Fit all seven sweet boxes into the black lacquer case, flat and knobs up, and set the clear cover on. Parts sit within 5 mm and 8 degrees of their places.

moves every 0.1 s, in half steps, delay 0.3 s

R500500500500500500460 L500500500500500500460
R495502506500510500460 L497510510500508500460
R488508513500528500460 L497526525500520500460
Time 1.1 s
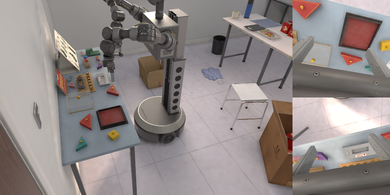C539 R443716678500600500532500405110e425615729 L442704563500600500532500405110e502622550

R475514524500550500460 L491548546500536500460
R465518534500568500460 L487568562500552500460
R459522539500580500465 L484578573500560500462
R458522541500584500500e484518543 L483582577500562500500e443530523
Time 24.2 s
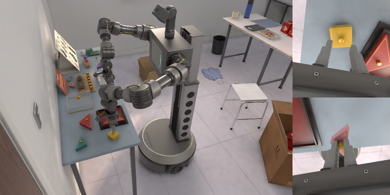C539 R435742575501600500454500589011e428645632 L449754489500600500455500590037e495661458

R526532437498486499500
R514534463497490500500
R504524488
hold
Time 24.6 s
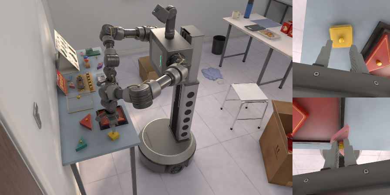C539 R443745555500600501443499582011e436648612 L449754489500600500456500590037e495661458

hold
hold
hold
R500502500500498500500
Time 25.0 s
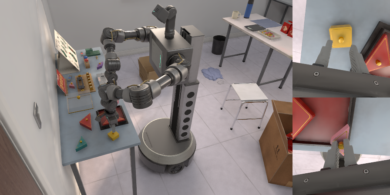C539 R444750552500600500440500580011e438652607 L449754489500600500456500590037e495661458

R500506500
R501510498
R501512498
R501512498
R500512500
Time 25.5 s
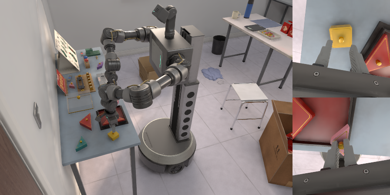C539 R444750552500600500439500579011e437653607 L449754489500600500456500590037e495661458

R500510500
R502510501
R502512501
R500512503
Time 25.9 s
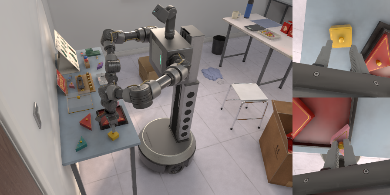C539 R444753552500600500439500580011e438655606 L449754489500600500456500590037e495661458

R499512502
R500512500
R500512500
R500510500
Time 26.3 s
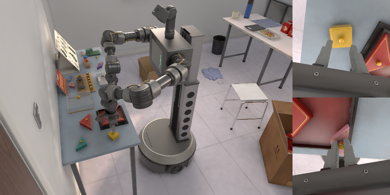C539 R444755552500600500439500580011e437656606 L449754489500600500456500590037e495661458

R500510500
R500512500
R500512500
R500512500
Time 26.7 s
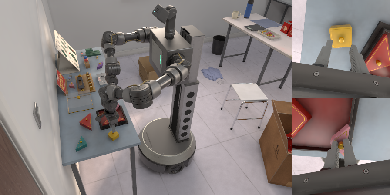C539 R444758552500600500439500580011e437658606 L449754489500600500456500590037e495661458

R500510500
R502506501
R502504501
hold
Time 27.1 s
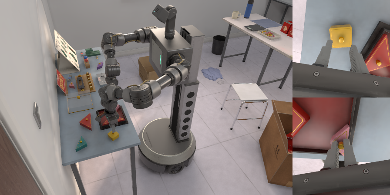C539 R444760552500600500439500580011e437660605 L449754489500600500456500590037e495661458

hold
hold
R500500500500500500512 L500514500
L500528500
L500536500
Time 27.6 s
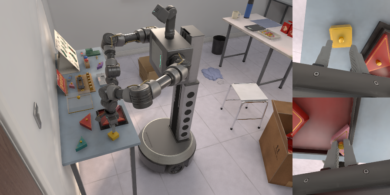C539 R444761552500600500439500580011e437661605 L449754489500600500456500590037e495661458

R500496500500500500517 L498534499
R500476503500502500500 L500528500
R496456512500506500500e497464510 L502522501500500500463
R485446541500514500500e482452541 L500512500
